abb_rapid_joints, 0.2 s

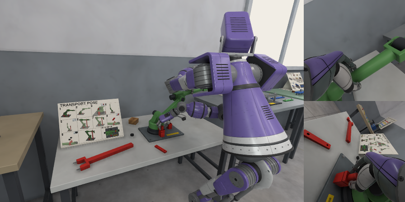R joints 49 2 -57 83 21 -51 -31, 461 158 84, 39 -2 -92, 17 98 5, 17, tips 15 29 124, 24 63 126, 6 60 125, -10 43 56. L joints 93 -1 -68 80 33 -87 73, 559 -152 319, 0 -18 -98, -100 1 -1, 29, tips 15 -22 124, 24 -67 125, 6 -67 125, -10 -43 55. Torso joints 461. Base. Camera -475 710 614, 86 -42 -29, -43 -90 4
T_ROB_R: MoveAbsJ [49.1,1.7,-56.6,83.1,21.2,-51.4,-30.7], vmax, fine, tool0;
T_ROB_R: g_MoveTo 17.0;
T_ROB_R: Set_thumb [15.1,29.4,123.9];
T_ROB_R: Set_index [24.5,63.1,125.7];
T_ROB_R: Set_middle [6.1,59.5,125.0];
T_ROB_R: Set_ring [-10.0,43.1,56.1];
T_ROB_L: MoveAbsJ [92.7,-1.3,-68.1,80.3,32.8,-86.6,72.9], vmax, fine, tool0;
T_ROB_L: g_MoveTo 29.5;
T_ROB_L: Set_thumb [15.1,-22.4,124.3];
T_ROB_L: Set_index [23.6,-66.8,125.5];
T_ROB_L: Set_middle [5.8,-66.9,125.2];
T_ROB_L: Set_ring [-9.9,-42.8,55.4];
Set_torso [461.5];
Set_base [0.0,0.0,0.0];

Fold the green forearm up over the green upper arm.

T_ROB_R: MoveAbsJ [49.1,1.7,-56.6,83.1,21.1,-51.4,-30.6], vmax, fine, tool0;
T_ROB_R: g_MoveTo 21.0;
T_ROB_R: Set_thumb [15.1,27.4,123.9];
T_ROB_R: Set_index [24.4,65.3,125.0];
T_ROB_R: Set_middle [6.1,62.5,125.0];
T_ROB_R: Set_ring [-10.0,43.0,56.0];
T_ROB_L: MoveAbsJ [92.6,-1.5,-68.2,80.1,32.9,-86.6,72.8], vmax, fine, tool0;
T_ROB_L: g_MoveTo 14.6;
T_ROB_L: Set_thumb [19.1,-40.4,120.2];
T_ROB_L: Set_index [22.7,-58.7,123.1];
T_ROB_L: Set_middle [5.8,-59.1,122.4];
T_ROB_L: Set_ring [-9.9,-42.0,55.9];
Set_base [0.1,-0.1,0.0];
